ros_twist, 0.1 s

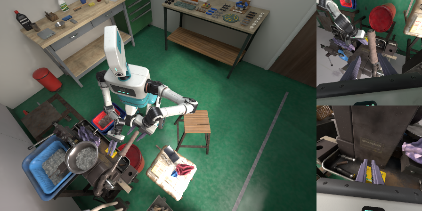R 582 18 69, 87 -8 -49, -9 -100 0, 14. L 461 227 320, 37 -52 -77, 17 85 -50, 60. Base. Camera 673 532 1175, -47 -22 -85, -32 95 -7

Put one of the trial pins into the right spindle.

right_twist: {linear: {x: -0.002, y: -0.002, z: -0.010}, angular: {x: 0.01, y: -0.06, z: 0.00}}
right_gripper: {position: 0.014}
left_twist: {linear: {x: 0.000, y: 0.000, z: 0.000}, angular: {x: 0.00, y: 0.00, z: 0.00}}
left_gripper: {position: 0.060}
cmd_vel: {linear: {x: 0.000, y: 0.000}, angular: {z: 0.00}}
